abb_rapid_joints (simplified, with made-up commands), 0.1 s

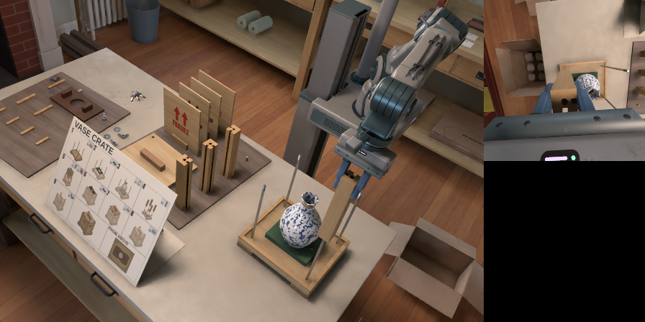R joints 57 39 -33 63 19 72 4, 224 -626 431, 0 -20 -98, -100 0 0, 34. Torso joints 608. Base. Camera 381 -1308 1095, -39 61 -70, 76 63 13
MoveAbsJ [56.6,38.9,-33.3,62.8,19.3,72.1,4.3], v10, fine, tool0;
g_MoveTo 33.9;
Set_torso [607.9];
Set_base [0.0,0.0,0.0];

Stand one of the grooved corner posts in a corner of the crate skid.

MoveAbsJ [56.1,39.9,-32.7,67.5,19.7,66.9,3.5], v200, fine, tool0;
g_MoveTo 23.9;
